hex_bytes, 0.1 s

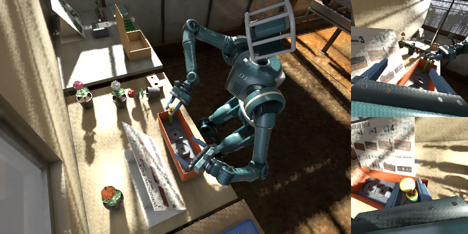R 14 867 693, -56 55 -62, -74 0 67, 37. L 85 819 442, -73 16 67, 67 -3 74, 110. Base. Camera 1045, 4 80 60, 100 -5 0

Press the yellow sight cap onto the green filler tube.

80A7F87B08008008009418E77B886C82172F7E2000800800800
